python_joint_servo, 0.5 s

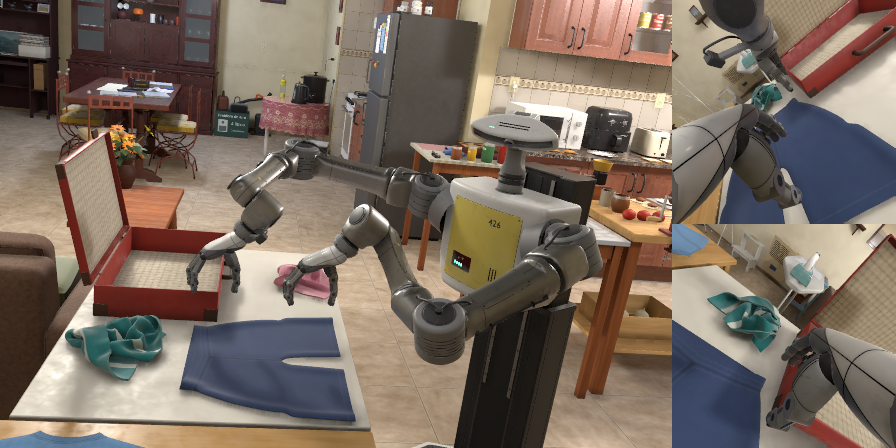R joints 77 73 -75 97 -120 73 -103, 671 -349 119, 0 0 -100, 87 -48 0, 81, tips 11 4 134, 25 102 135, 6 102 136, -11 101 131. L joints 70 12 -66 117 36 -99 75, 498 -176 134, 1 0 -100, -87 49 -1, 82, tips 11 -3 134, 25 -101 136, 6 -102 135, -11 -102 131. Torso joints 629. Base. Camera 1338 996 762, -58 -76 -29, -81 57 11
right.servo_j([1.345, 1.267, -1.313, 1.689, -2.093, 1.266, -1.805])
right.gripper.move(0.081)
right.move_thumb(0.011, 0.004, 0.134)
right.move_index(0.025, 0.102, 0.135)
right.move_middle(0.006, 0.102, 0.136)
right.move_ring(-0.011, 0.101, 0.131)
left.servo_j([1.219, 0.208, -1.153, 2.050, 0.636, -1.728, 1.313])
left.gripper.move(0.082)
left.move_thumb(0.011, -0.003, 0.134)
left.move_index(0.025, -0.101, 0.136)
left.move_middle(0.006, -0.102, 0.135)
left.move_ring(-0.011, -0.102, 0.131)
torso.move(0.629)
base.move(0.000, 0.000, 0.000)

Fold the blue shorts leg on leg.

right.servo_j([1.315, 1.219, -1.328, 1.662, -2.137, 1.241, -1.772])
right.gripper.move(0.071)
right.move_thumb(0.011, 0.010, 0.134)
right.move_index(0.025, 0.095, 0.135)
right.move_middle(0.006, 0.098, 0.136)
right.move_ring(-0.011, 0.095, 0.131)
left.servo_j([1.386, 0.094, -1.384, 1.998, 0.673, -1.633, 1.610])
left.gripper.move(0.074)
left.move_thumb(0.011, -0.006, 0.134)
left.move_index(0.025, -0.096, 0.135)
left.move_middle(0.006, -0.095, 0.135)
left.move_ring(-0.011, -0.096, 0.131)
